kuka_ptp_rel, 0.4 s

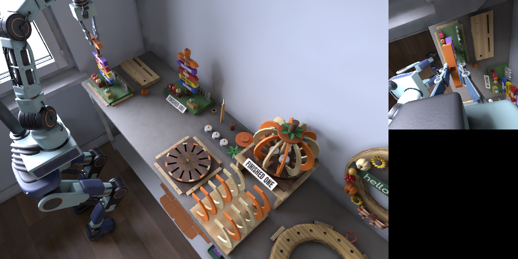R joints -47 16 -19 76 5 89 -61, 433 260 328, -1 -1 -100, 100 0 -1, 21. Torso joints 223. Base. Camera 95 -972 1053, 39 49 -78, 77 -63 -1

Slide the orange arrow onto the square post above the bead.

PTP_REL {A1 0.06, A2 0.20, A3 0.18, A4 1.60, A5 0.02, A6 -1.76, A7 -0.02}
GRIP(9.4)
